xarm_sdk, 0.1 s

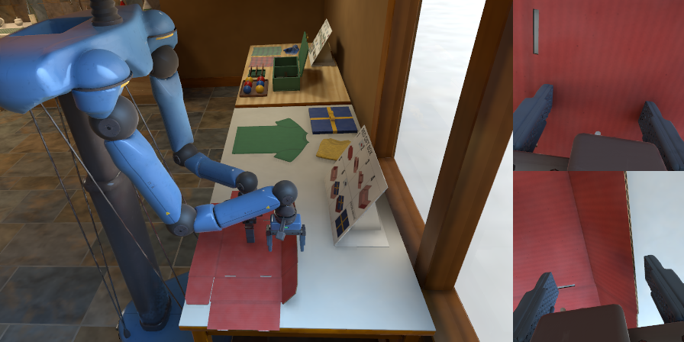R 489 -143 84, 0 0 -100, 100 0 0, 94. L 361 8 15, 0 0 -100, 0 -100 0, 94. Base. Camera 493 -1000 974, -8 82 -56, 100 5 -6
right.set_servo_cartesian([489.4, -143.4, 84.1, -179.8, 0.1, 90.0])
right.set_gripper_position(850)
left.set_servo_cartesian([360.8, 8.3, 14.9, -180.0, -0.2, -0.1])
left.set_gripper_position(848)
base.move(0.0, 0.0, 0.0)

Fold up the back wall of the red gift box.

right.set_servo_cartesian([486.7, -143.3, 73.8, -179.8, 0.0, 90.0])
left.set_servo_cartesian([359.5, 8.2, 6.7, -179.6, -0.1, -0.2])
left.set_gripper_position(850)
base.move(0.0, -0.1, 0.0)
